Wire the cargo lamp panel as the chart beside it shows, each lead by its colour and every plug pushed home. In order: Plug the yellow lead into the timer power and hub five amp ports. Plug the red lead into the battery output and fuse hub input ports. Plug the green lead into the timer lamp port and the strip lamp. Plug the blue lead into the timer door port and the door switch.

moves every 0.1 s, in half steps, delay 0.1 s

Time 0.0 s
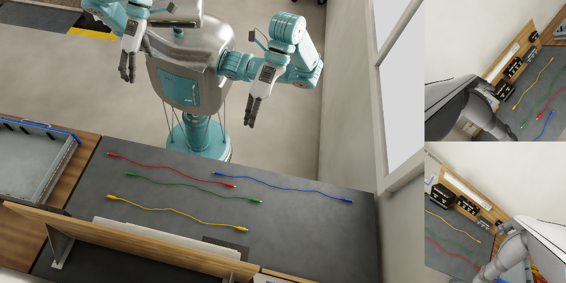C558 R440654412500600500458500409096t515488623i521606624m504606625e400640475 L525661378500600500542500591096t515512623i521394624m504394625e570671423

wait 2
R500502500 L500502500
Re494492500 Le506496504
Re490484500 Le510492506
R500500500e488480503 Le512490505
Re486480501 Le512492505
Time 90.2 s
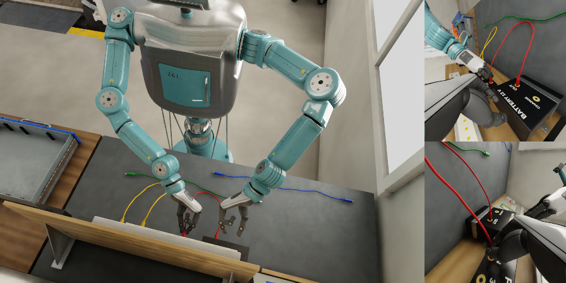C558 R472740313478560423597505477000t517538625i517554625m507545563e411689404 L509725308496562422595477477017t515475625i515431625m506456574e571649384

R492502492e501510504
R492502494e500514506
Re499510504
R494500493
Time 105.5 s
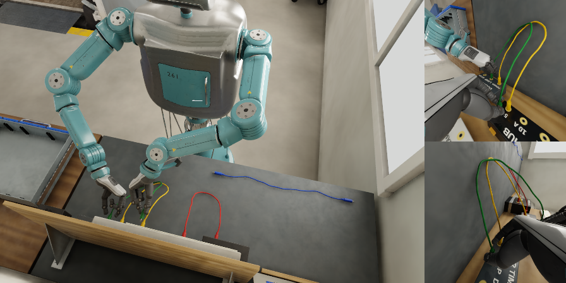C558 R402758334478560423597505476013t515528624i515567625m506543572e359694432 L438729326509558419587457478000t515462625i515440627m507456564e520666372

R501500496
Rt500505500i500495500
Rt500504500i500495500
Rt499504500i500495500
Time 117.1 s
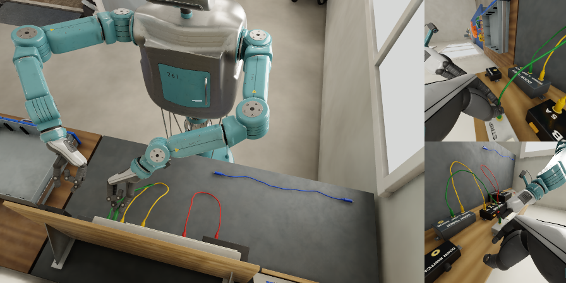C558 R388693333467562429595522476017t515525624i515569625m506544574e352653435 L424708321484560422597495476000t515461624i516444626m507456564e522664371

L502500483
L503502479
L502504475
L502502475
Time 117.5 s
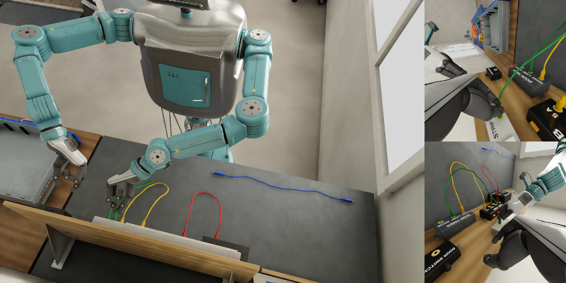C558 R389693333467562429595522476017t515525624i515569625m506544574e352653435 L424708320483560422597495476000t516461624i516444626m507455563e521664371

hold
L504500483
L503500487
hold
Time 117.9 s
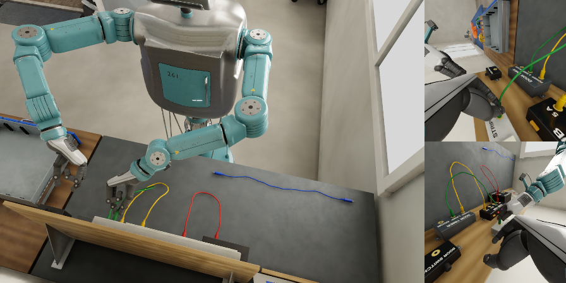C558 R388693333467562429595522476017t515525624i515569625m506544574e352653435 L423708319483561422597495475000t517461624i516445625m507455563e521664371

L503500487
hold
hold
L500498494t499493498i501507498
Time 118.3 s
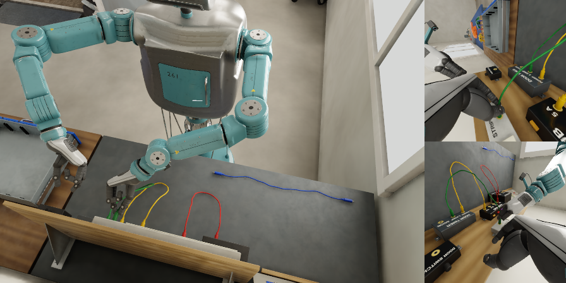C558 R388693333467562429595522476017t515525624i515569625m506544574e351653435 L423708319483561422597495475000t517461624i516445625m507455563e522664371

L500498498t499501499i500499499m500500502
L498498499t498510500i499490500m500501507
R500502500 L500496500t499513500i499487500m500501506
R504508507500508500500 L503486512t498513500i499487500
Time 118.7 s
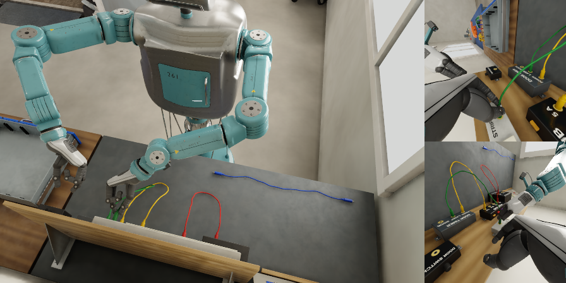C558 R388693333467562429595522476017t515525624i515569625m506544574e351653435 L423707319484560422597495476004t516467624i516439625m507456568e522664371

R510518514498516500500 L508476523t500507500i500494500m500500502e514482499
R516526521496522499500 L520472532500496500500t500502500m500500502e529478499
R519532528496528499500 L536476536500490500500m500500502
R522538532496532499500 L553490540500484500500i500501500m500500502
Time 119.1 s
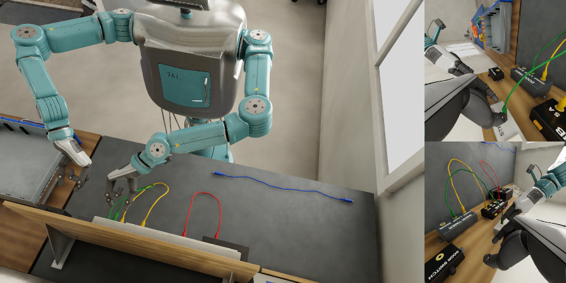C558 R390697336459561432591522465017t515525624i515569625m506544574e351653436 L426703325485560421597495478017t515476624i515430625m507457571e527661371

R523540533496536499500 L567502539500478500500m500500502
R525540533496538499500 L575508537500474500500m500500502
R524540531494538500500 L578510532500472500500m500500502
R522540532494538500500 L581516525500472500500
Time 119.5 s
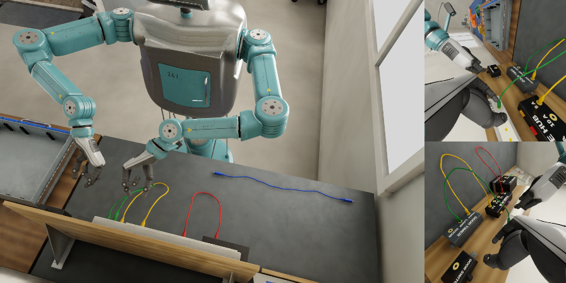C558 R395706344443560444579520442017t515525624i515569625m506544574e352659433 L441703333498560420600495494017t515476625i516431625m507457573e539664371

R523540533493538498500 L581522519500472500500
R523542533496538499500 L581528511500470500500
R522542532496538499500e535526458 L581532502500470500500e539518509
R522542532496538499500e541526457 L579536493500470500500e537516509
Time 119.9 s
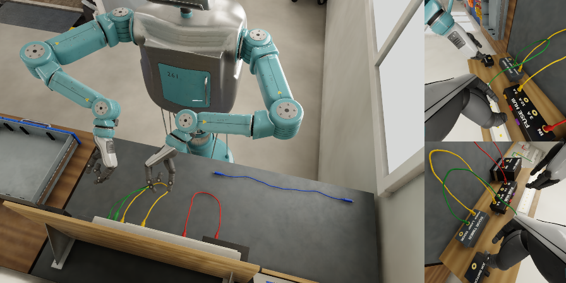C558 R399714351430558459560517422017t515525624i515569625m506544574e358665425 L459707336514560421599496515017t515476625i516431625m507457574e549668373

R523542533494536500500 L577538487500470500500e533520510
R523540533494536500500 L576540483500468500500e532524511
R520542532496538499500 L576542481500468500500e530524511
R520540532496538499500 L575540479500470500500e530522513
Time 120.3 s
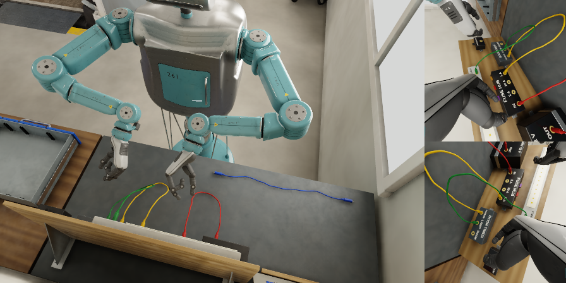C558 R403723359422558476537512408017t515525624i515569625m506544574e368673417 L476716333531560426593497537017t515476625i516431625m507457574e556673375

R520542532496538501500 L573542480500470500500e528522514
R520542532496538501500 L573544480498470500500e526522514
R520542532496536499500e552540479 L573546480498472500500e524522515
R522542532496536499500e557510471 L571548480500472500500e522522513
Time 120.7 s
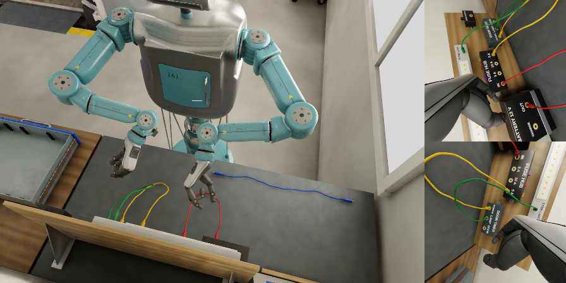C558 R407732367418557497510509401017t515525624i515569625m506544574e378682411 L492725329546560434583498556017t515476625i516431625m507457574e562678378

R522542532496536499500e567476463 L569550479500472500500e518522514
R520538532496536499500e571466464 L569552479500472500500e516522513
R518538532496538499500e567476471 L567554479500474500500e514522513
R518540532496538499500e563494480 L563556480500476500500e509524510
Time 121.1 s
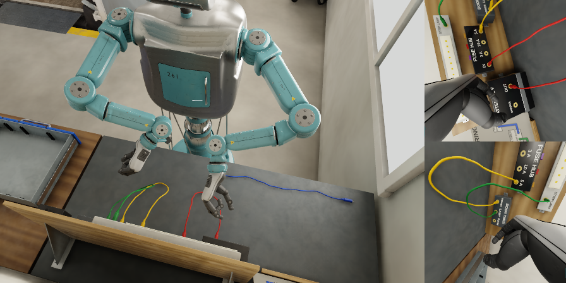C558 R412741374420558516484506401017t515525624i515569625m506544574e393677404 L508735325558560445570498571017t515476625i516431625m507457574e565682381

R518540531494538500500e556504486 L561556481498476500500e507522511
R517538529494534500500e548510492 L555552482499478502500
R515534527495530497500e538514495 L548546486500482502500
R512528524497526497500e526514498 L538538488500484500500
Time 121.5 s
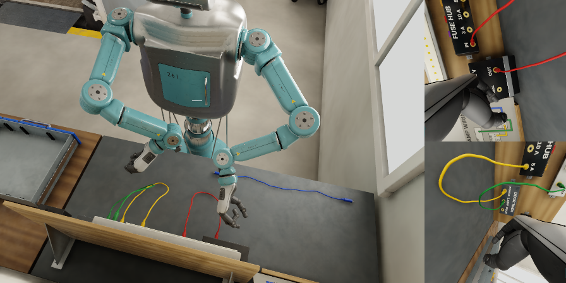C558 R416749381427559534459502409017t515525624i515569625m506544574e403679402 L520747322566560455557499582017t515476625i516431625m507457574e566687383

R510522516498520499500e521516501 L531530490500488500500
R506512509e513508501 L515516494500494500500
R503504503500504500500 L506506499
hold
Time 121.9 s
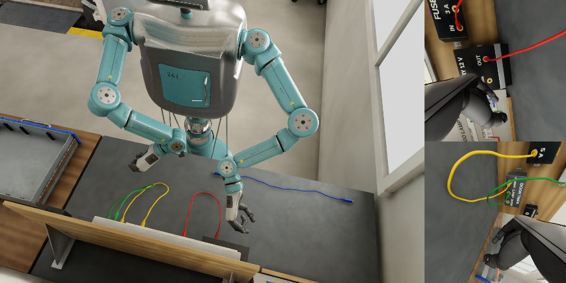C558 R418753385432560542449501414017t515525624i515569625m506544574e406681402 L526752320569560460551499586017t515476625i516431625m507457574e566688383

hold
hold
B499503502
B496512509
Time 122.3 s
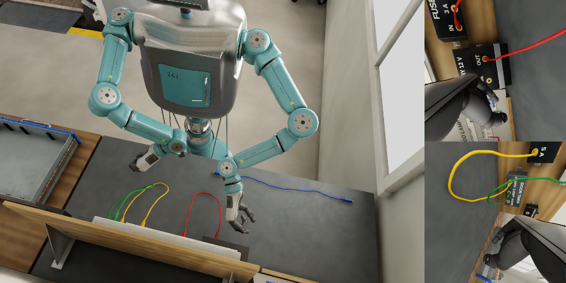C558 R418753385432560542448501414017t515525624i515569625m506544574e407681402 L526752320569560460551499586017t515476625i516431625m507457574e567688384

B493525519
R506498501 B489537528
B486547536
B484554541
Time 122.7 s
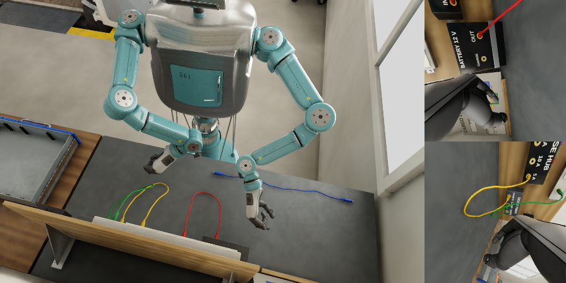C558 R441753381429560536455501411017t515525624i515569625m506544574e428681398 L554752326572560466544499590017t515476625i516431625m507457574e589688392

B483557544
B482558545
B483555543
B485550538
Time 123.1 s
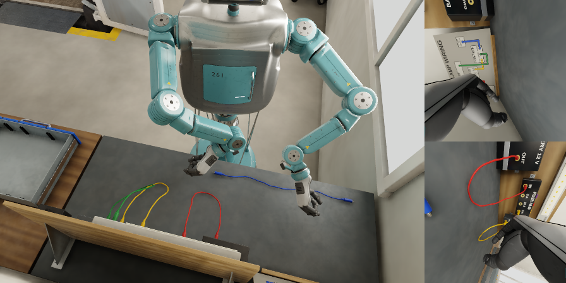C558 R481753379424560526468501405017t515525624i515569625m506544574e465681394 L600752340576560476531499595017t515476625i516431625m507457574e626688410

B488542532
B491531524
B495519515
hold
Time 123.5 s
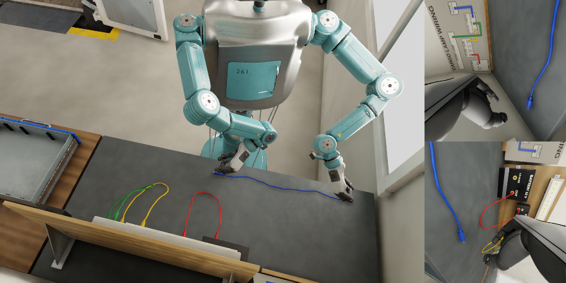C558 R504752381422560520476501403017t515525624i515569625m506544574e487681394 L626752351578560481524499597017t515476625i516431625m507457574e645688423

hold
hold
hold
hold
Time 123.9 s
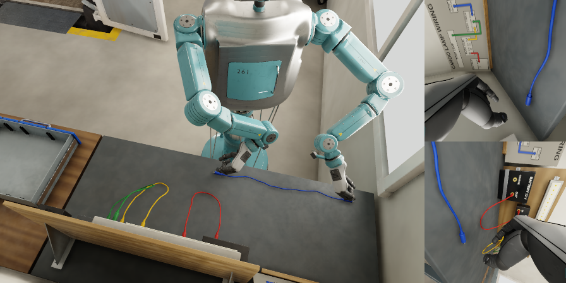C558 R502753381423560520476501403017t515525624i515569625m506544574e486681394 L625752351578560482524499597017t515476625i516431625m507457574e645688423

hold
hold
hold
hold
